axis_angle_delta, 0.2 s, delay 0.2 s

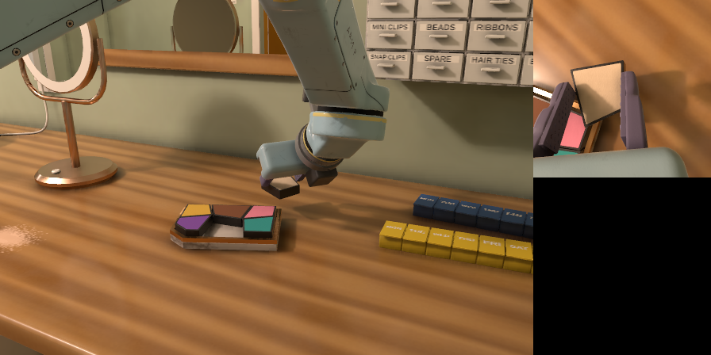R 734 -65 62, 49 59 -65, 77 -64 0, 45. Camera 100 -363 306, 82 46 -33, 48 -88 -2

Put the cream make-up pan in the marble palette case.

position: -3.5 1.2 0.7; rotation: 0.00 -0.01 1.00 17.6; gripper: 4.3
